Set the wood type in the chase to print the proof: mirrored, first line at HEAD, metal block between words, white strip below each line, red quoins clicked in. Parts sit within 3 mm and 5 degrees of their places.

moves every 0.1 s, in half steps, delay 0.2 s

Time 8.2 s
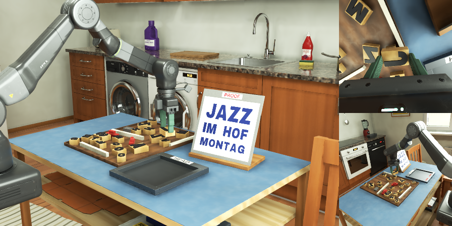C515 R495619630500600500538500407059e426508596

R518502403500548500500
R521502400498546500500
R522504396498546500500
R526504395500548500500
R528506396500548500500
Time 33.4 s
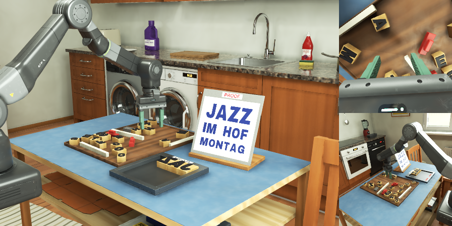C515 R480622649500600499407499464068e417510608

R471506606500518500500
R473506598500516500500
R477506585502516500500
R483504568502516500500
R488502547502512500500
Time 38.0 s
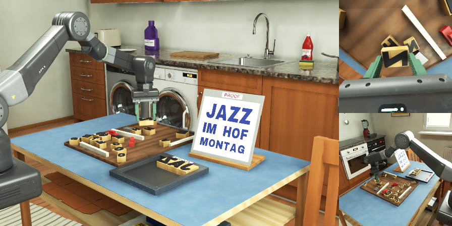C515 R472621675500600500402500478059e413518619

R518492397498482500500
R518494397500482500500
R518496395500482500500
R518498395500482500500
R518500397498482500500
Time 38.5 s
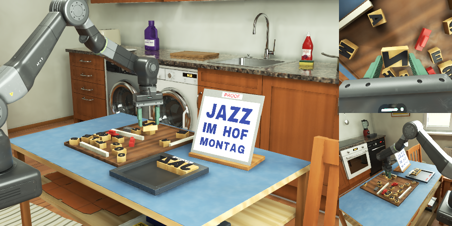C515 R477619651500600500407500464059e415505605

R518502397498482500500
R518504397500482500500
R518504397500484500500
R518506397498484500500
R518506402498482500500
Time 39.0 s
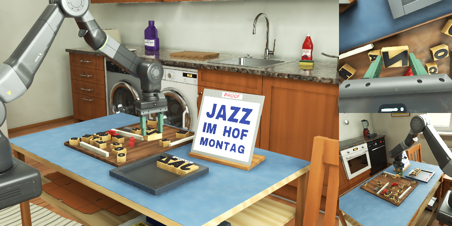C515 R482620620500600501415500447059e419499592

R517506407500482500500
R512506419500482500500
R510506435498484500500
R507502454498488500500
R503500472500492500500
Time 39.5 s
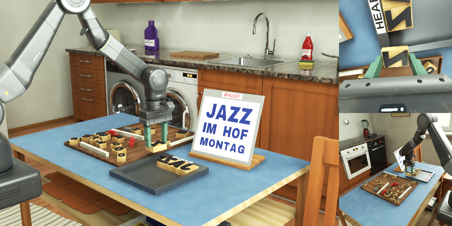C515 R486622595500600501425500434059e424496580

R499500487
hold
R498498500
hold
hold
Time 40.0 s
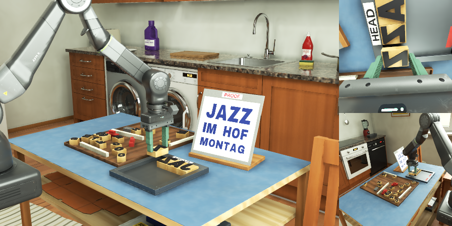C515 R487623588500600500430500429059e425496576

hold
R496498501
R495498503
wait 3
R498506500
R498512500
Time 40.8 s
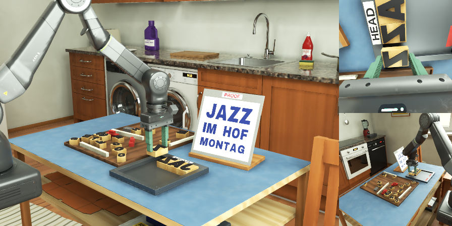C515 R487623588500600500429500429059e425496576

R500516498
R501514496
R501510496
R501506496
R501508496
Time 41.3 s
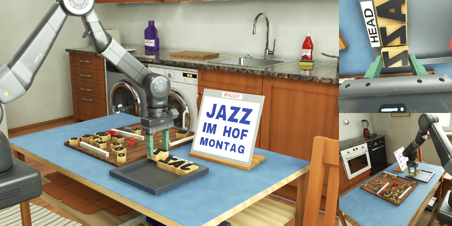C515 R488626588500600500429500429059e427498577

R500514498
R498516500
R498514501
R498508501
R498504501
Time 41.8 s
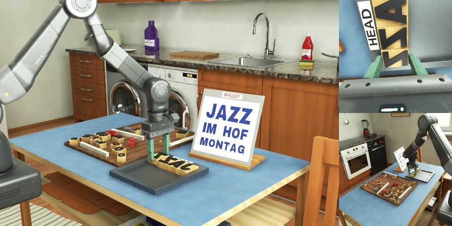C515 R488630588500600500430500429059e429500578

R498502500
hold
hold
R496500499500498500510
R496498499500498500504
R498490500
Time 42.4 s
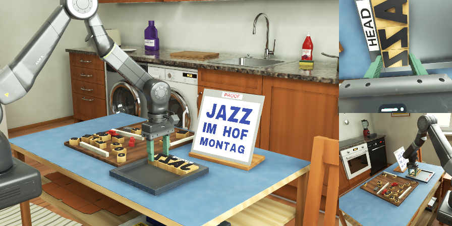C515 R488631588500600500429500429059e430500578

R498482500
R498472500
R496468501
R488466505
R477468511500502500460
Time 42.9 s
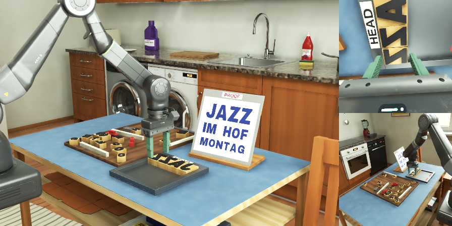C515 R488628588500600500430500428063e428499577

R460472521500502500460
R445476530500500500478
R429480538
R417484543500502500500
R408486547
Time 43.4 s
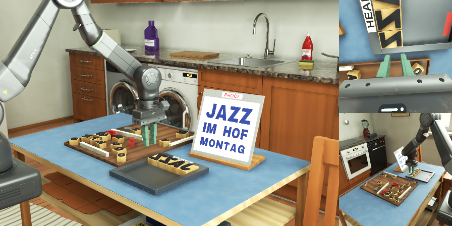C515 R479620593500600500430500429023e420492578

R405490550
R405494550
R405498550
R405502550500502500500
R405504550
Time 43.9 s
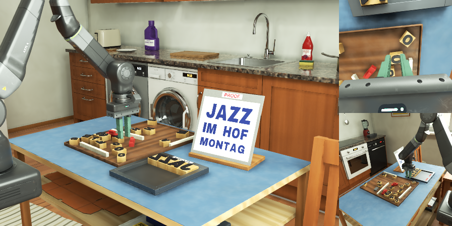C515 R454617606500600500429500430020e405485583

R407508549
R413510544
R426510539
R441508531501502502500
R458506520
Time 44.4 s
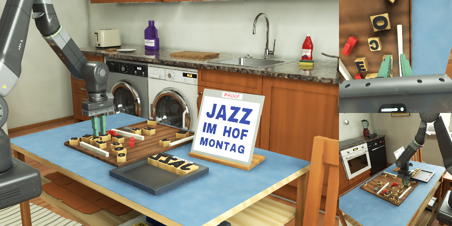C515 R431619620501600500428500430020e391483589

R472502512
R486500505500500500500
hold
hold
hold
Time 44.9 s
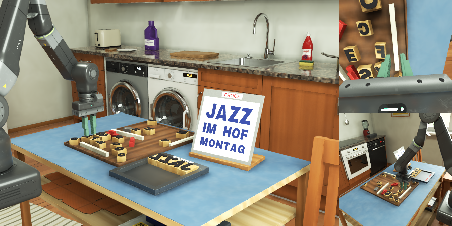C515 R423620624500600500428500431020e386483593

hold
hold
R500500498
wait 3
R499516498
R499536498
R499544498
R499540498
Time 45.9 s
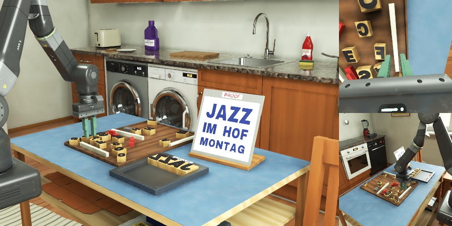C515 R423623624500600500428500431020e387483594

R499532498
R498524500
R499516498
R499508498
hold
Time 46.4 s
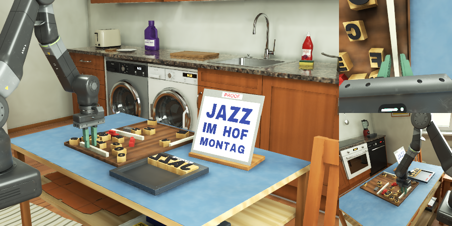C515 R423632624500600500428500431020e391489601

hold
R500500500500502500488
hold
hold
R499498498
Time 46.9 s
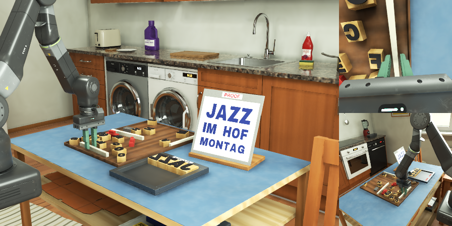C515 R423633624500600500427500431020e392490602

hold
hold
hold
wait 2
R500492498500500500497
R500482498500500500497
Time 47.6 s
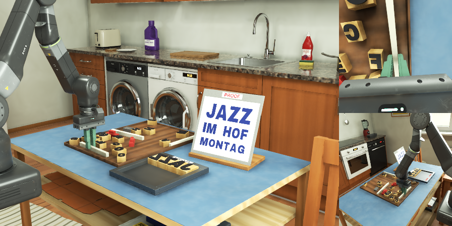C515 R423633624500600500427500432011e392490602

R499468498500500500497
R499460498500500500497
R506466491500500500497
R518476484500498500497
R534482471500498500497
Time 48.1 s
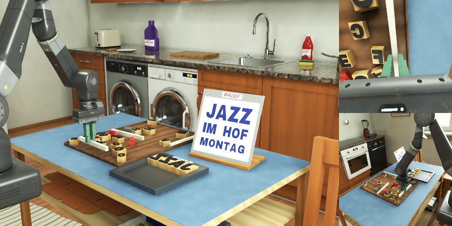C515 R423626624500600500427500431011e389486598

R547484462500500500497
R560486449500500500497
R568488441500498498497
R576488435500498498497
R579490433499500498497
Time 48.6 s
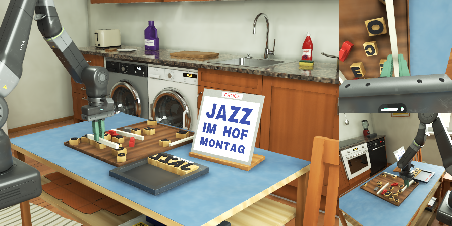C515 R435622614500600500428500431011e394484590

R581492434499500498497
R581496434497498497497
R579500431497498497497
R579502431497500497497
R581502434497500497497
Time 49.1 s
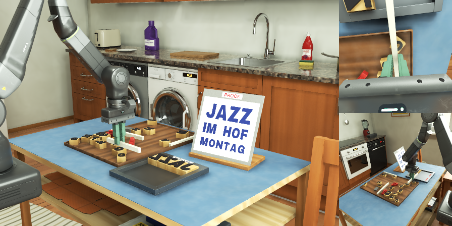C515 R454621598501600499429500430011e405485581

R579506433497498497497
R576508435497498497497
R573508438497498495497
R563508448497500495497
R548506456497500497497
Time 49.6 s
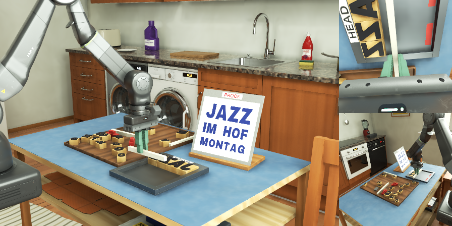C515 R477622578503600497429500429011e418490573

R533504469499500498497
R521502481499500498497
R508500492499500498497
R500498498500500500497
R498498501500500500497
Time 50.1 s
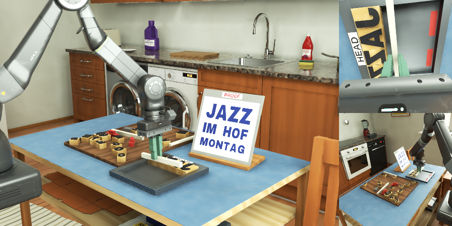C515 R488624569505600495430500429011e426494569

R498498500500500498497
R498498501500500498497
R498498501500500500497
R498498501500500500497
R498498500500500500497
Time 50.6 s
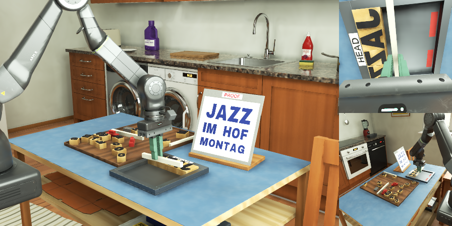C515 R488624569505600495430500429011e426494568

R496498499500500500497
R496498499500500500497
R496498501500500500497
R496498501500500500497
R496498501500500500497
R498498500500500500497
R498498500500500500497
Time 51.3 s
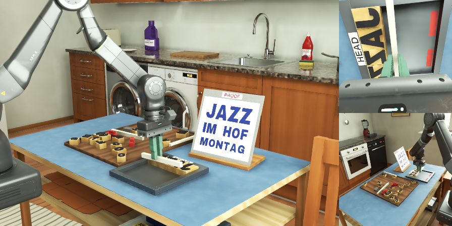C515 R487624570505600495430500429011e426494569

R498504500500500500497
R498516501500500498497
R498522501500500498497
R496520501500500500497
R495514503500500500497
R493508502500500500497
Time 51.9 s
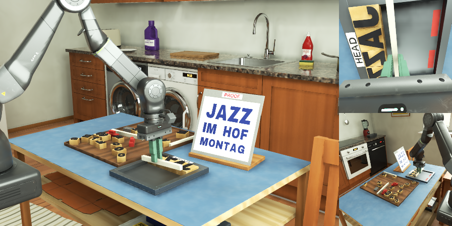C515 R487627570505600495430500429011e428495569

R493506502500500500497
R495506503502500500497
R495508503503500503504
R496508501503500505500
R496510501503500505500
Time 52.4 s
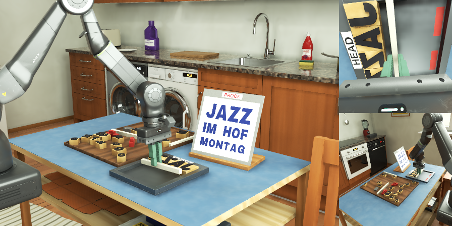C515 R487630570505600496430500429011e429497570

R496508501505500505500
R496506501
R496504499503500503500
hold
hold
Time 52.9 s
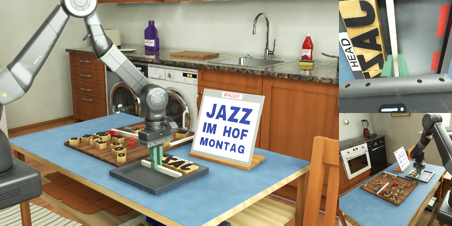C515 R487632570501600499430500429011e431499569

R498500501
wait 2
R496498501500500500510
R496498501500500500505
hold
R498498500
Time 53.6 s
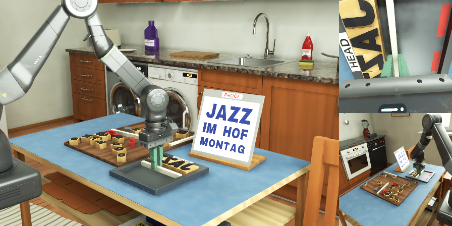C515 R487633570500600499430500429011e432499569

hold
hold
hold
hold
R498492500
R498484500
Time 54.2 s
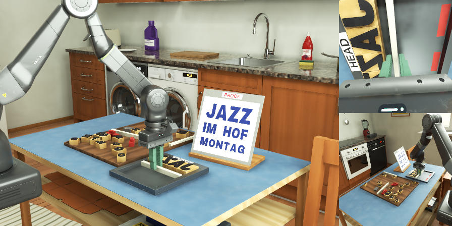C515 R487633570500600500430500429016e432499569

R495480495
R496484484
R495488472
R491496463
R490504465
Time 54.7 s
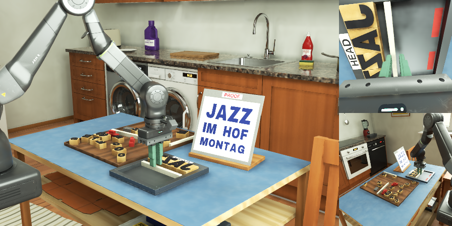C515 R487630568500600500430500429016e430497568

R494512476
R497516489
R499514498
R505508505
R511502513
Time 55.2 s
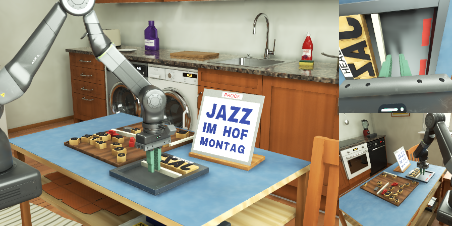C515 R485632561500600500430500429016e431497564

R512500517
R511498515
R508498510
R506498508
hold
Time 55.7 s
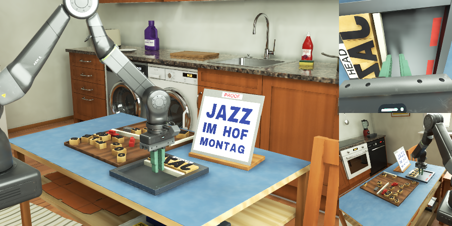C515 R489633565500600500430500429016e433500566

R500498502
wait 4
R500498502
hold
hold
R497492497
R493484496
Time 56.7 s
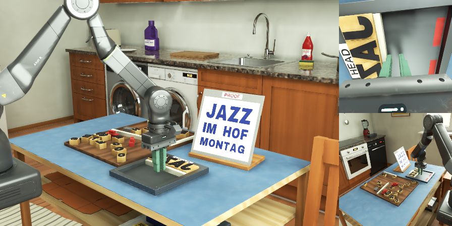C515 R489633566500600500430500429016e434500567

R491468494
R492458498
R492466508502498500500
R490482522500498500517
R485490542500498500500
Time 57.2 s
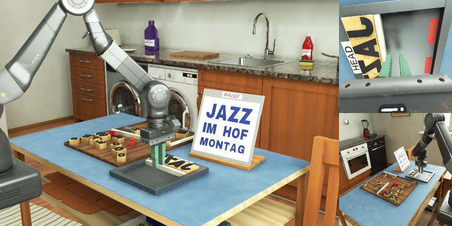C515 R489627565500600500430500429016e430496565

R479490559500496500500
R473490576500496500500
R467490589500496500500
R465490598500496500500
R465490600500496500500
